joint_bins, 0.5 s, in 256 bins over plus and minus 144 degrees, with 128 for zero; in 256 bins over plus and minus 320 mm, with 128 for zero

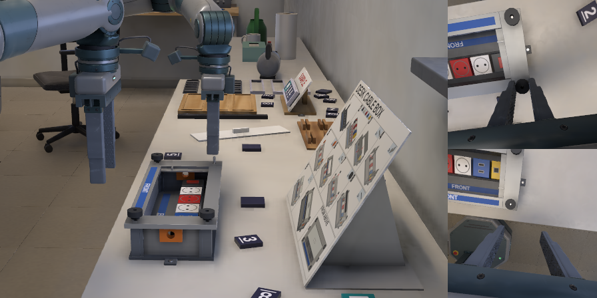R joints 108 68 -97 130 -78 93 63, 443 -343 178, 0 0 -100, -1 -100 0, 70. L joints 101 18 -104 93 -79 79 -107, 609 30 109, -1 0 -100, 0 100 0, 25. Torso joints 599. Base. Camera 672 -1434 533, -3 96 -28, 100 3 0

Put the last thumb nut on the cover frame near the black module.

128 128 128 128 128 128 128 140 127 128 127 128 127 127 128 2 128 128 128 128
